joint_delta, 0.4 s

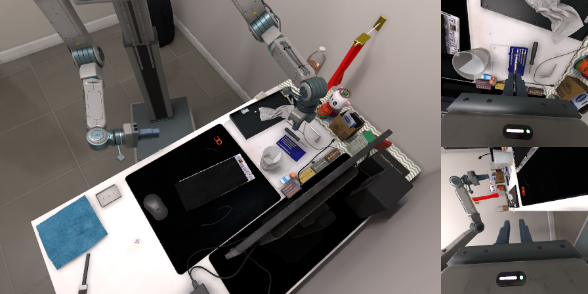R joints 1 -6 82 68 -93 -7, 433 10 884, -9 96 -28, 0 -28 -96, 20. L joints 14 40 80 36 -91 22, 538 566 923, 8 4 -100, -48 88 0, 4. Torso joints 916. Camera 952 102 1720, -43 16 -89, 23 97 6

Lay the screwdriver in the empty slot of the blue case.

R496498532499489526500 L501499496499502498499 T484
